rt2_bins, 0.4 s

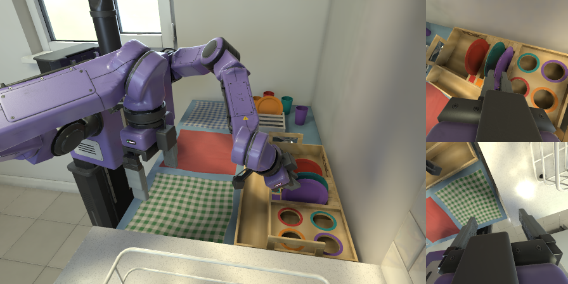R 348 -260 1067, 0 0 -100, 0 -100 0, 94. L 586 -24 942, 41 55 -73, 46 -81 -35, 16. Base. Camera 621 -588 1405, -35 77 -54, 92 40 -2

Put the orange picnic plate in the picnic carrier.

0 128 128 128 128 128 128 0 125 124 141 128 128 128 213 128 128 128
